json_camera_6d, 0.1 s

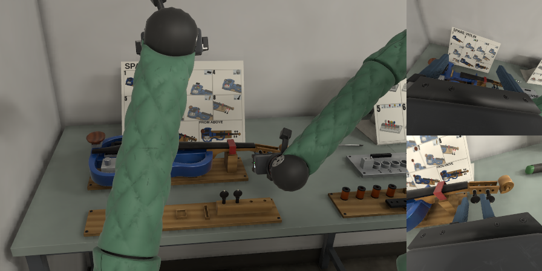R 176 60 1092, -14 -14 98, 99 -5 13, 27. L -66 -186 807, -7 -13 99, 99 -9 6, 110. Base. Camera 1503, 1 -88 -47
{"right": {"position": [0.176, 0.060, 1.092], "rotation": [-0.035, -0.989, -0.141, 0.990, -0.054, 0.130], "gripper": 0.027}, "left": {"position": [-0.066, -0.186, 0.807], "rotation": [-0.080, -0.988, -0.133, 0.994, -0.088, 0.059], "gripper": 0.110}, "base": [0.000, 0.000, 0.000]}

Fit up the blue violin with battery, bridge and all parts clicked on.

{"right": {"position": [0.172, 0.077, 1.046], "rotation": [-0.033, -0.990, -0.135, 0.991, -0.050, 0.125], "gripper": 0.027}, "left": {"position": [-0.066, -0.186, 0.806], "rotation": [-0.080, -0.988, -0.133, 0.994, -0.088, 0.059], "gripper": 0.110}, "base": [0.000, 0.000, 0.000]}
